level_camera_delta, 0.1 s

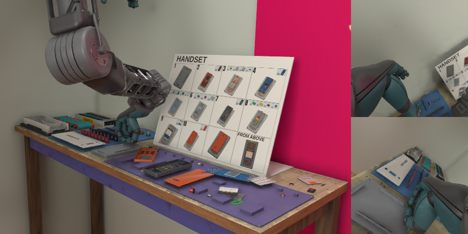R -147 290 1098, -3 100 3, -70 -4 71, 1, tips 18 34 106, 19 58 108, 6 44 67, -10 41 59. L -177 -149 1178, 0 100 0, -73 0 -69, 96, tips 15 12 123, 21 -106 124, 4 -106 125, -13 -107 122. Base. Camera 296, 0 18 98, 100 -2 0

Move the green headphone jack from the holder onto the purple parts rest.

R500487500500500500499t501505498i501494497m500500498r500501498 L500500500 B500500500
